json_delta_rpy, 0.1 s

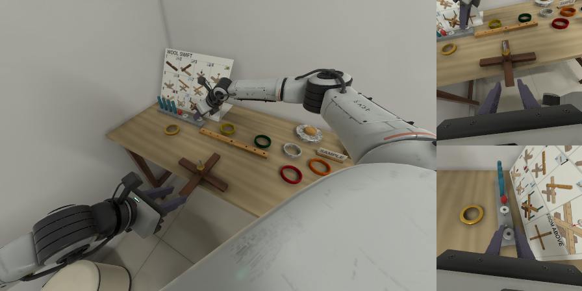R 717 -279 49, 62 16 -76, 25 -97 0, 30. L 377 -34 49, 29 -60 -75, -90 -43 0, 46. Base. Head -32 47. Camera 138 -42 489, 58 -36 -73, -52 -85 0

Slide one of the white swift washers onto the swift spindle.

{"right": {"position": {"x": -12.6, "y": 5.7, "z": 10.2}, "rotation": {"roll": 0.0, "pitch": 0.0, "yaw": 1.6}, "grip": 0.21}}
